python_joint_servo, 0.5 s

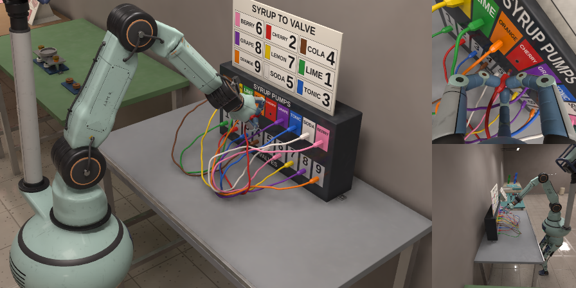R joints 7 18 117 -69 -20 138, 601 -2 221, 73 21 -64, 32 -94 6, 12, tips 0 -16 132, 10 6 131, -13 9 132. Torso joints 305. Base. Camera -477 -1204 1101, 52 68 -52, 79 -61 0
arm.servo_j([0.130, 0.308, 2.035, -1.197, -0.342, 2.404])
arm.gripper.move(0.012)
arm.move_thumb(0.000, -0.016, 0.132)
arm.move_index(0.010, 0.006, 0.131)
arm.move_middle(-0.013, 0.009, 0.132)
torso.move(0.305)
base.move(0.000, 0.000, 0.000)

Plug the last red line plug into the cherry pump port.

arm.servo_j([0.106, 0.371, 1.964, -1.180, -0.306, 2.417])
arm.gripper.move(0.000)
arm.move_thumb(0.000, -0.008, 0.126)
arm.move_index(0.010, 0.006, 0.132)
arm.move_middle(-0.005, -0.002, 0.124)
